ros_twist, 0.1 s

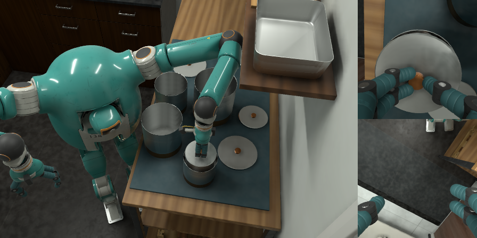R 353 -258 1112, 0 0 -100, 0 100 0, 82, tips 0 -50 146, 12 49 147, -12 49 147. L 394 294 1032, 3 -3 -100, -87 49 -4, 9, tips 0 15 144, 12 -10 146, -12 -12 146. Base. Camera 945 -44 2051, -56 25 -79, 41 91 0

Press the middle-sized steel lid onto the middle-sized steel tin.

right_twist: {linear: {x: 0.000, y: 0.000, z: 0.000}, angular: {x: 0.00, y: 0.00, z: 0.00}}
right_gripper: {position: 0.083}
right_thumb: {thumb_x: 0.000, thumb_y: 0.000, thumb_z: 0.000}
right_index: {index_x: 0.000, index_y: 0.000, index_z: 0.000}
right_middle: {middle_x: 0.000, middle_y: 0.000, middle_z: 0.000}
left_twist: {linear: {x: 0.003, y: -0.002, z: -0.045}, angular: {x: 0.00, y: 0.00, z: 0.00}}
left_gripper: {position: 0.000}
left_thumb: {thumb_x: 0.000, thumb_y: 0.000, thumb_z: 0.000}
left_index: {index_x: 0.000, index_y: 0.000, index_z: 0.000}
left_middle: {middle_x: 0.000, middle_y: 0.000, middle_z: 0.000}
cmd_vel: {linear: {x: 0.000, y: 0.000}, angular: {z: 0.00}}
